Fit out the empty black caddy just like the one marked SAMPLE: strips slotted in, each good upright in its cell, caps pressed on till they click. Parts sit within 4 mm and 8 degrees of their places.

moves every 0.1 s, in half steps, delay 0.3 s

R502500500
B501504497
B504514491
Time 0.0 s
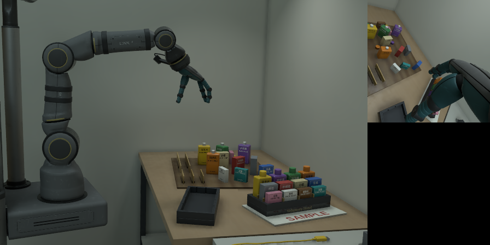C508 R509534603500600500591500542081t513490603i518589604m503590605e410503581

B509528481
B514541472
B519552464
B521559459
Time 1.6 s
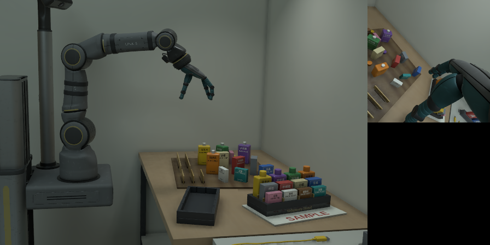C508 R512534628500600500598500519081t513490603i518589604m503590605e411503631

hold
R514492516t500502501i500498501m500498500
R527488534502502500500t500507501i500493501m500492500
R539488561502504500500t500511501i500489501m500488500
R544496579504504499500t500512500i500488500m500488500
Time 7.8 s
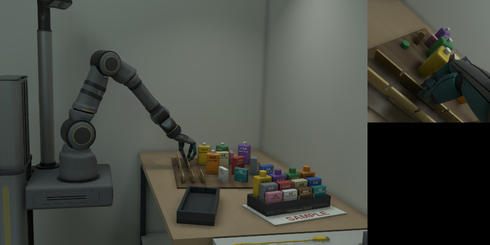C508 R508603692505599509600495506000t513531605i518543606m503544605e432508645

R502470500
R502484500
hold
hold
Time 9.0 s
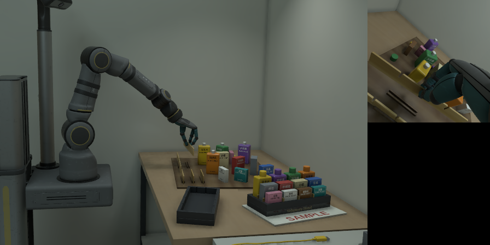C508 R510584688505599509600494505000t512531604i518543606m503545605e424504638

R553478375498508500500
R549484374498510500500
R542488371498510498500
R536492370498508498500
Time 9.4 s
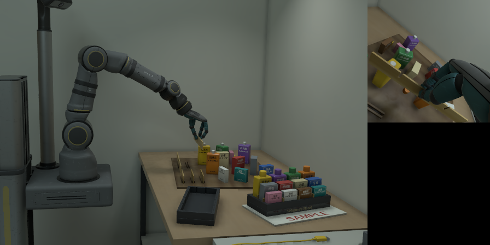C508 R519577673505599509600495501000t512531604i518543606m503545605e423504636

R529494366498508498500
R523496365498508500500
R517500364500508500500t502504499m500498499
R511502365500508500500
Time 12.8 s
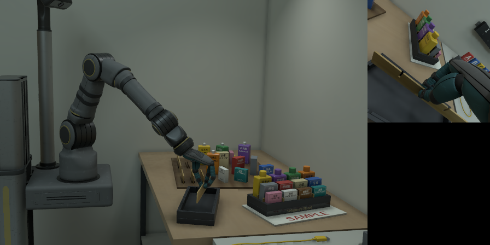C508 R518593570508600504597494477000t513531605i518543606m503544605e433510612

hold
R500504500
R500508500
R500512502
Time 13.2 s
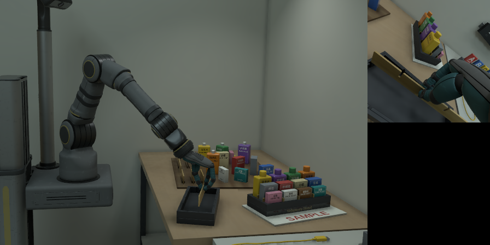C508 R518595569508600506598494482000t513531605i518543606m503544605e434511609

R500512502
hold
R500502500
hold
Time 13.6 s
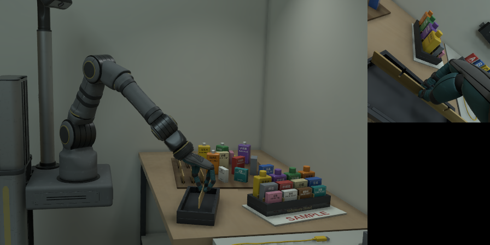C508 R518596570508599506598494482000t513531605i518543606m503544605e434512609

hold
R502494500
R502488500
R500486500498500500500
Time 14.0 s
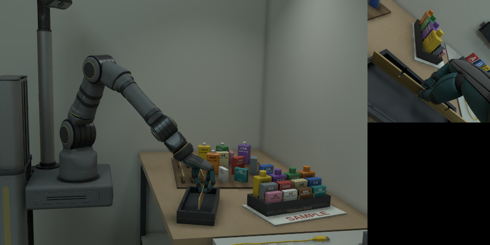C508 R518597570508600506598494482000t513531605i518543606m503544605e434512609

R498490500496502501500
R498502502
R500510502
R502512502
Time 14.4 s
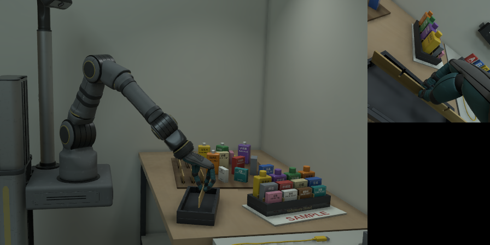C508 R518595569508600506598494482000t513531605i518543606m503544605e434511609

hold
hold
hold
R502492500
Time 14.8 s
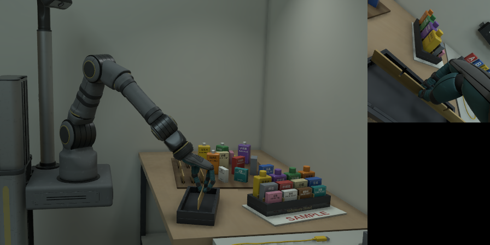C508 R518596570507600505598494481000t513531605i518543606m503544605e434511610

R502486500
hold
R500494500500498500500
R500506500
R500512500
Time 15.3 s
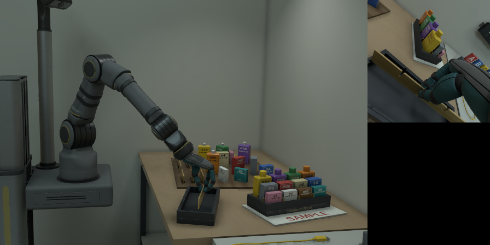C508 R518595570508600505598493481000t513531605i518543606m503544605e434511610

R500512502
hold
R500502500
hold
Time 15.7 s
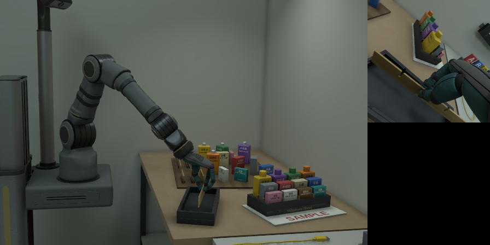C508 R518596569507600505598493482000t513531605i518543606m503544605e434511610

hold
hold
R502502502502500500500
R502504502504500499500
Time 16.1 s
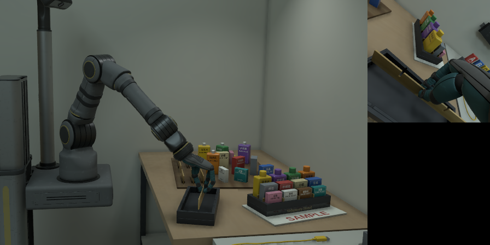C508 R518596570508600505598493482000t513531605i518543606m503544604e434511609

R502504502506500499500
R500504500
R500506500504500499500
R500508498504500499500
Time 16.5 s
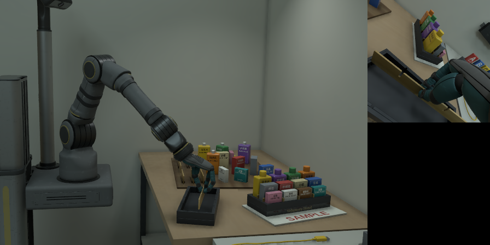C508 R518597570508600506598493482000t513531605i518543606m503544604e434512609

hold
hold
R500502500
hold
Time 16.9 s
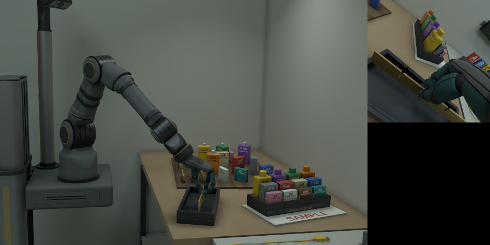C508 R518598570508599509598494481000t513531605i518543606m503544604e435512607

hold
hold
hold
R502506500502500500500e498504488
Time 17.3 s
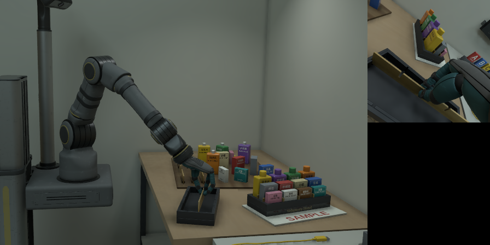C508 R518598570508599509598494482000t513531605i518543606m503544604e435512607

R502514500504500499500
R502520500
R502518500
R500512502
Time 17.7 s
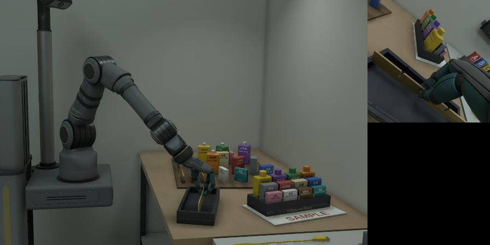C508 R518599570508599509598494481000t513531605i518543606m503544604e435513606

hold
hold
hold
Rm500499500
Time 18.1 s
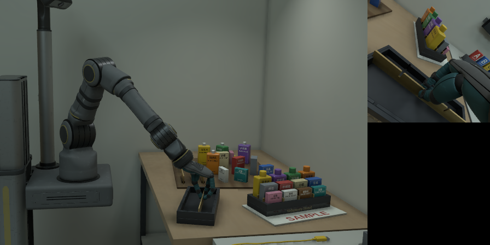C508 R518602570508599511598494481000t513531605i518543606m503544604e435514604

Rt500501500
Rt500499500m500501500
Rt500499500i500502501m500502500
R502500500t500498500i500503501m500503500
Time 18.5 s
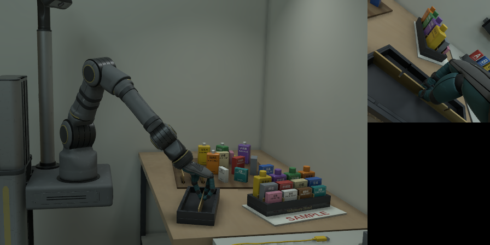C508 R518602570508599511598494481000t513530605i518543606m503544605e435514604

Rt500498500i500504501m500503500
Rt500495500i500507500m500506500
Ri500509499m500506500
Rt500498499
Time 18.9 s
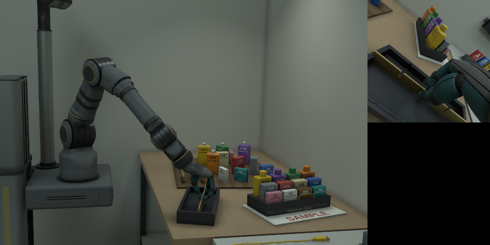C508 R518602570508599511598494481005t512528605i518545606m503547605e435514604

hold
Rt500501500i500502500m500501501
hold
R500496500
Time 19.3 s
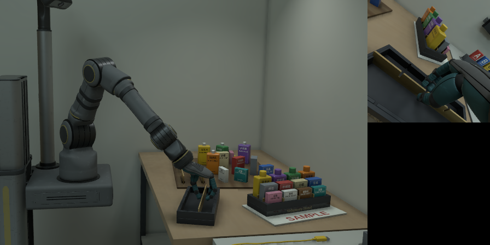C508 R518602570508599511598494481015t512525604i518552606m503552605e435514604

R500484500i500499499
R502466502i500500499
R508444511
R514428526500498500500
R526424555498496500500
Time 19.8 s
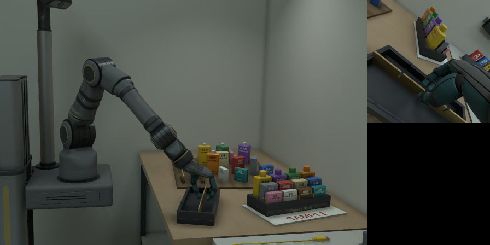C508 R518601570508599511598494481015t512526605i518553605m503553606e435513605

R536430582496494503500
R542444607496492503500
R540456622496490503500
R535468632496490501500
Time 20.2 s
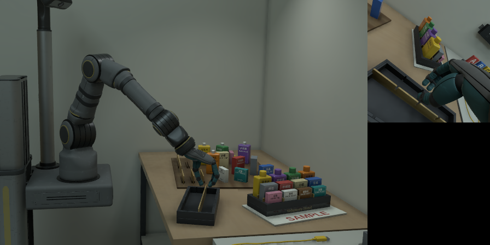C508 R520591573508599511598493482015t512526605i518553605m503553606e433510610

R528476637496492501500
R520484641496492501500
R512488642498492500500
R504494641498492500500
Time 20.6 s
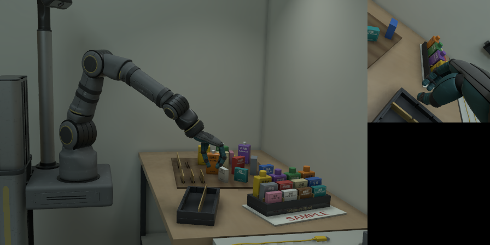C508 R527582596507599508599494488015t512526605i518553605m503553606e431507622

R498496640498494500500
R490498641498494500500
R484500640498494500500
R476502639498494500500
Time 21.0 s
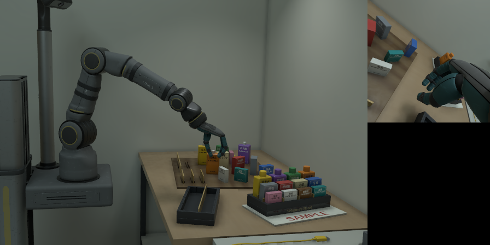C508 R529580617506600507600494492015t512526605i518553605m503553606e429505627

R469504638498494500500
R461508635498494500500
R452510632498494500500
R444516627498494500500
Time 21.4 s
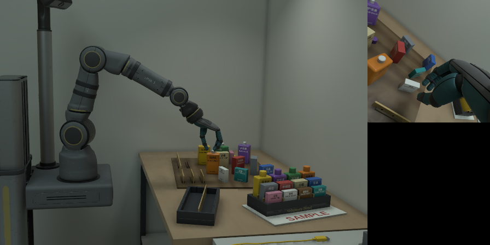C508 R526580644506600505600494496015t512526605i518553605m503553606e425504633

R439518624498492500500
R432524619496492501500
R427532612496492501500
R425544598496494501500
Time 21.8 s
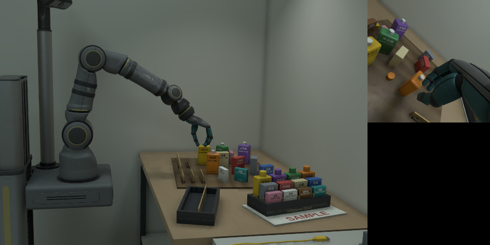C508 R517582666506600503600494500015t512526605i518553605m503553606e422504636

R431554581498494500500
R447560556
R465560535
R484544514
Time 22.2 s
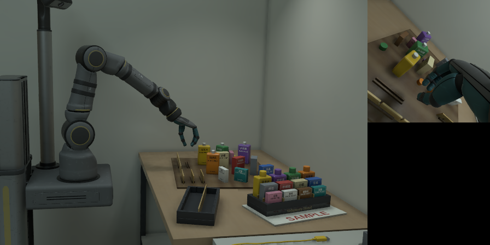C508 R505588685506600501600494505015t512526605i518553605m503553606e422504639

hold
hold
R500500498
hold
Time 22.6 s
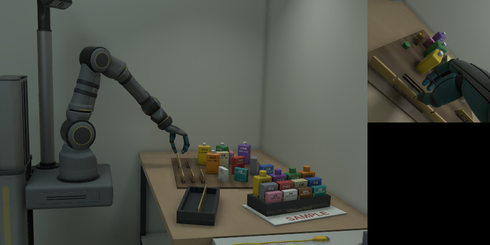C508 R499597691506600501600494506015t512526605i518553605m503553606e425505642

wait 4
R503500495
hold
hold
hold
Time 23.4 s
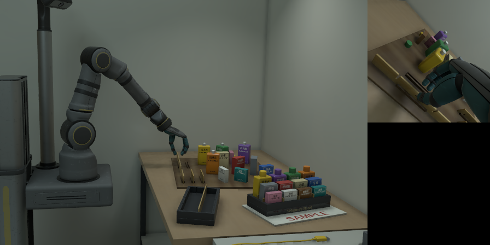C508 R498597691506600501600494506015t512526605i518553605m503553606e425505642

hold
R500508500500498500500
R500518500
R500526500
R500524500
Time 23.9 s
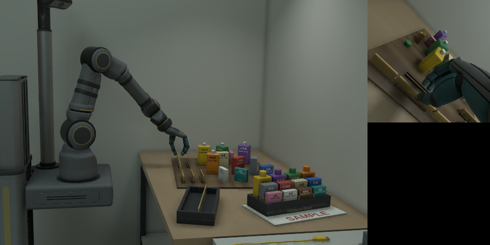C508 R499597691506600501600494506015t512526605i518553605m503553606e425505642

R500524500
R500522500
hold
hold
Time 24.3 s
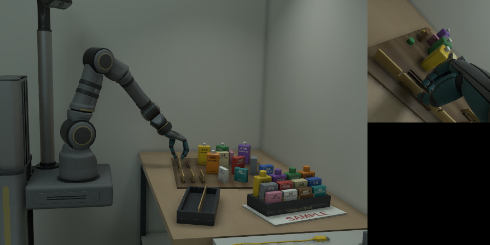C508 R498602691506600501600494507015t512526605i518553605m503553606e427506644

hold
R502500498
hold
Rt500503500i500498500m500497500
Rt500506500i500496500m500494500
Ri500496500
Rt500505500i500496500m500494500
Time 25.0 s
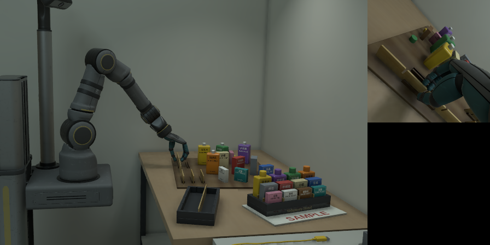C508 R498604691506600501600494507015t512526605i518553605m503553606e429506644

Rt500505500i500496500m500494500
Rt500505500i500495500
Rt500501499i500495500m500499499
Rt500500499i500495500
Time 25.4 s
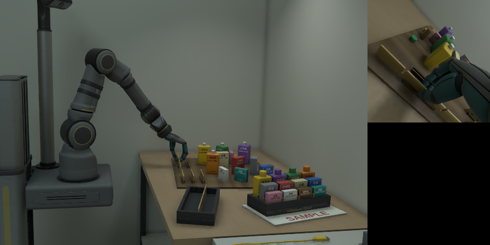C508 R498604691506600501600494507003t512532605i518549605m503546606e429506644

Rt501506498i500499499m501496498
hold
hold
R500494498m500497499
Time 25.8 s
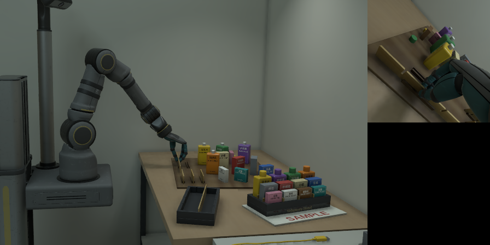C508 R499604691506600501600494507001t512531605i518545606m503545606e429506644

R500486498
R500476498
R502470500
R502462500
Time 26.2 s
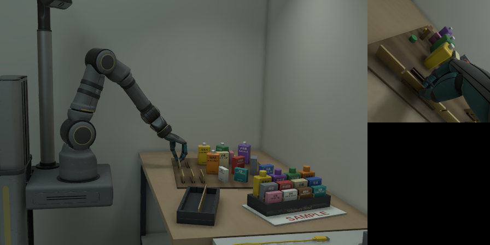C508 R498604691506600501600494507000t513533605i518546605m504545606e429506644

R502460500
R502468498
hold
hold
